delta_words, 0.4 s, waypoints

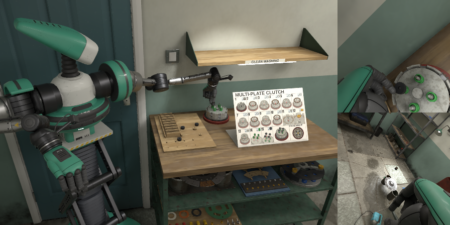R -254 524 565, 10 99 -9, 80 -14 -58, 5, tips 15 32 125, 16 61 126, 7 43 74, -10 40 66, -21 39 59. L 275 686 1528, 2 98 -20, 11 -20 -97, 25, tips 15 -18 125, 15 -72 125, 7 -44 74, -10 -40 66, -21 -39 60. Base. Camera 801, 0 44 90, 100 0 0

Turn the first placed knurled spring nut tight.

R right 2 away 1 tipaway 0 open 1t500500500i501500500m500500500r500500500l500500500 L right 19 down 3 away 8 tipaway 0 open 1t501500500i501497501m500500500r500500500l500500500 B500500500
